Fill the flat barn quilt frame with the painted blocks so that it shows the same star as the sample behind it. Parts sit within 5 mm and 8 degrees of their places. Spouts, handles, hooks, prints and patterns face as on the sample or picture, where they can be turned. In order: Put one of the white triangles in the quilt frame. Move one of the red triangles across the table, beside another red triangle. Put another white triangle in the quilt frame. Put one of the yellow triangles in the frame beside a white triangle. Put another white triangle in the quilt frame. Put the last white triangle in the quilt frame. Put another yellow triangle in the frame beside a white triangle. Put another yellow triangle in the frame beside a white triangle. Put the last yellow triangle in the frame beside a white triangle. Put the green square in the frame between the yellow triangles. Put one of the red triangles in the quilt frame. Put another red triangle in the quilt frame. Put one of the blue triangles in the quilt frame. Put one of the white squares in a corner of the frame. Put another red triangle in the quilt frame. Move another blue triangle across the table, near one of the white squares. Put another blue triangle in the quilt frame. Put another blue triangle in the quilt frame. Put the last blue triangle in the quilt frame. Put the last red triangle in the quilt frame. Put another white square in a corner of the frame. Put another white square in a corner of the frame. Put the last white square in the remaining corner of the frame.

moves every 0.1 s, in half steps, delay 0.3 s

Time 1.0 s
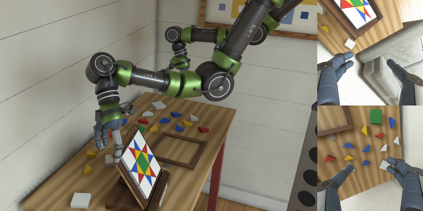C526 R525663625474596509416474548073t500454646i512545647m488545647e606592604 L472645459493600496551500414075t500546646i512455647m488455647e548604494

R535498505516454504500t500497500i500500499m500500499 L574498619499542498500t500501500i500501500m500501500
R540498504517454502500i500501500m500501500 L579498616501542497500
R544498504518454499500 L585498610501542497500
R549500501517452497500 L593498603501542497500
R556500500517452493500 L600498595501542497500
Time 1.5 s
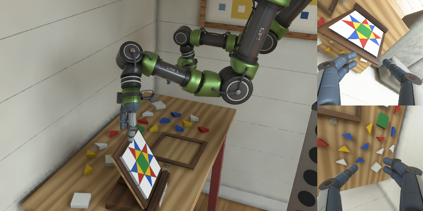C526 R530663626465593510408463515059t500462645i512538646m488538646e616600600 L485645485493600497522499402061t500539645i512461647m488461647e567611504

R560500500516454491500 L605498589502542496500
R566498498516454488500 L613500582501542495500
R570498496515456486500 L618500575501542495500
R578498494514456485500 L623500567501544495500
R583498491512456481500 L625500559501544495500
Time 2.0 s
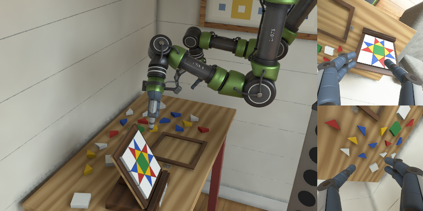C526 R540663627465593508408467479066t500458645i512541647m488541647e626606596 L504645507494600499492499400065t500542646i512460647m488460647e587614505

R591500489509456481500 L627500551500544493500
R597500487508456479500 L628500543500546493500
R606500484506456475500 L621500536499548494500
R613498480504458475500 L613500531500548496500
R622498475501458474500 L600500525501548497500
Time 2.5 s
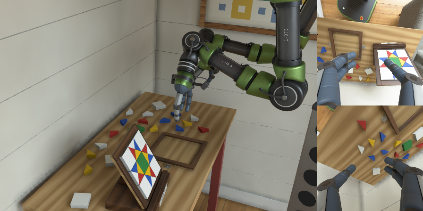C526 R559663625475597506419482445066t500458645i512541647m488541647e642611591 L532645521498600500458499409065t500542646i512460647m488460647e609610490

R628500473498460473500 L591500521501548497500
R630500472495460473500 L583500519502548499500
R628500473496460474500 L577500517502548499500
R612500478496458481500 L570500517502548499500
R593500485498456489500 L565500515502548499500
